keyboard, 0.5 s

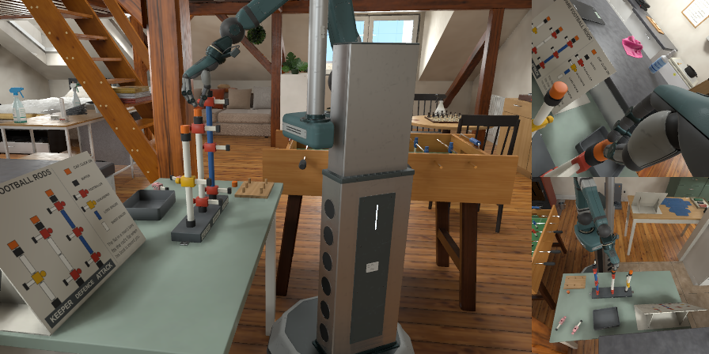R -206 120 1206, 0 100 0, -97 0 -26, 3, tips 15 38 124, 21 56 126, 4 56 125. Base. Camera 504, 0 28 96, 100 0 0

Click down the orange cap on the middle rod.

> a1 f9
